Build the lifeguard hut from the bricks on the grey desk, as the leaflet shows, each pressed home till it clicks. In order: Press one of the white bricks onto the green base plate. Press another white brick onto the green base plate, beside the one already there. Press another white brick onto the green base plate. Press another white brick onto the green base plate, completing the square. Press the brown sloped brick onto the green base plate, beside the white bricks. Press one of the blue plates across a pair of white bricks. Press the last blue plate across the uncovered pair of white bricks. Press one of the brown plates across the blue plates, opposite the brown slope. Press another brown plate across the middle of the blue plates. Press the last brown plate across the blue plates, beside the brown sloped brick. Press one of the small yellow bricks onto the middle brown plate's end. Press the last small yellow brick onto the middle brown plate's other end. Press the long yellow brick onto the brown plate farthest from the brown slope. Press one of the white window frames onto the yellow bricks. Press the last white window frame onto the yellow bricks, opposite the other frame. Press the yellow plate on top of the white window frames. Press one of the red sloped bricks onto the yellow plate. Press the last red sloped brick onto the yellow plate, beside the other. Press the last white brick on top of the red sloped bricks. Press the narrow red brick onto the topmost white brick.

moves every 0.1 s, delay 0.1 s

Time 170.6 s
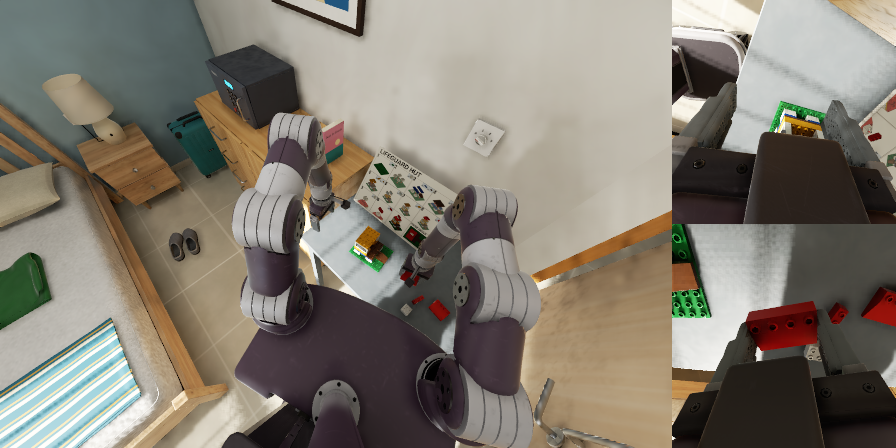C558 R573714327500600500589500454063e570588316 L487687374500600500551500586094e481568340

hold
hold
R492492505500501500500
R482484513500502500500
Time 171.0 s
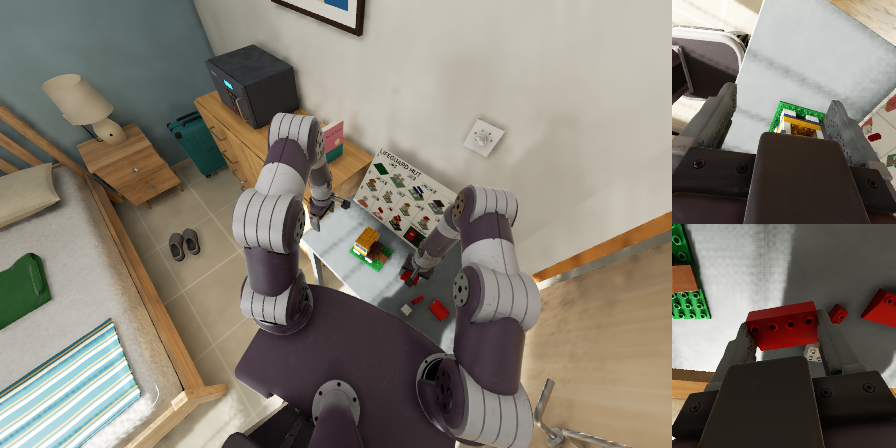C558 R572714327500600500589500454063e570588315 L487687373500600500551500586094e481568340

R468480526500504500500
R455481537500505500500
R448483543500507500500
R446485544500508500500
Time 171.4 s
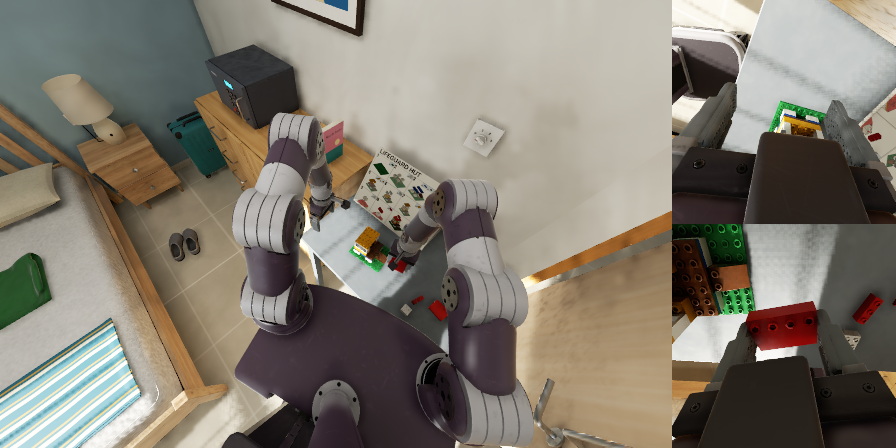C558 R557706340501600500586499449063e558584316 L487687374500600500551500586094e481568340

R447488542500508501500
R450491540501507501500
R458495533501505501500
R467499526501503501500
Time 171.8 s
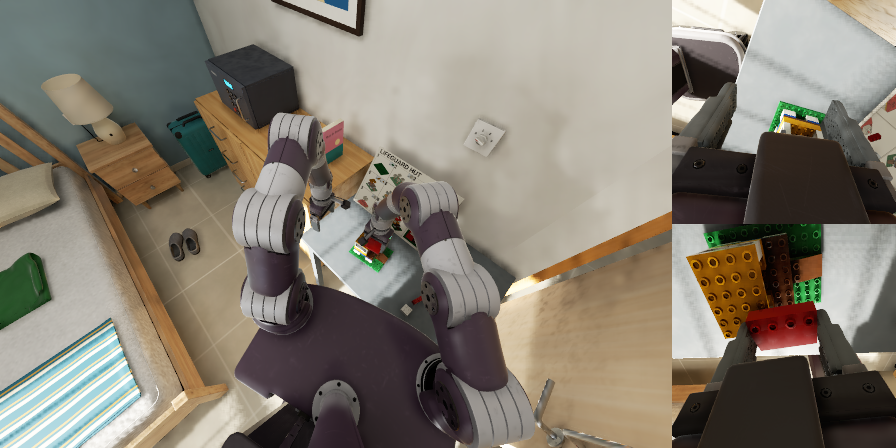C558 R536702357501600500580499440063e544587317 L487687373500600500551500586094e481568340

R480505516501502501500
R491508508
R497506502
hold
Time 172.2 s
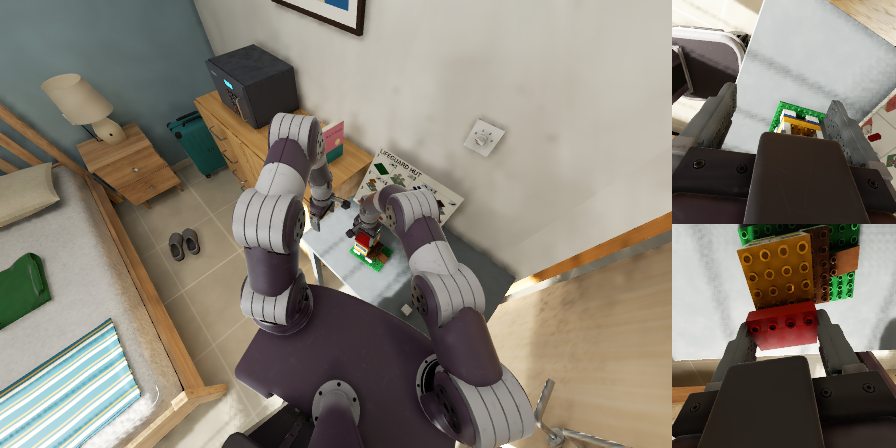C558 R529704363500600500578500438063e538595318 L487687373500600500551500586094e481568340

hold
hold
R504501499
R506503499501500500500
R505503499
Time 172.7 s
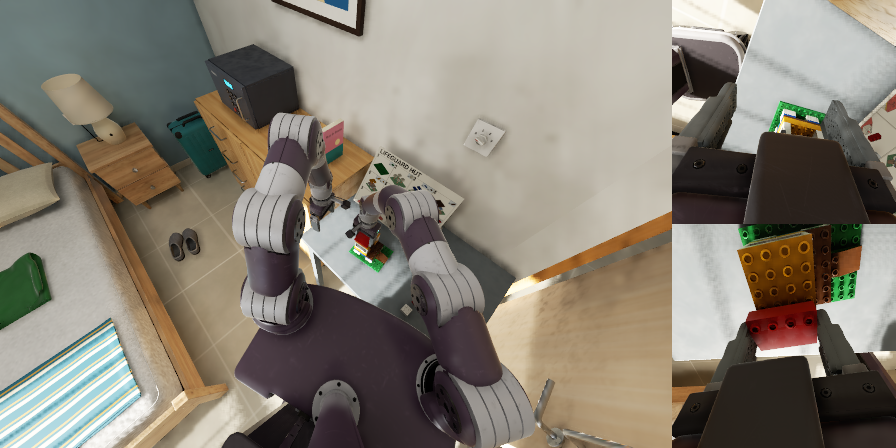C558 R529704363500600500578500438063e538595318 L487687373500600500551500586094e481568340

R502502499501500500500
hold
R500500499
R500501499
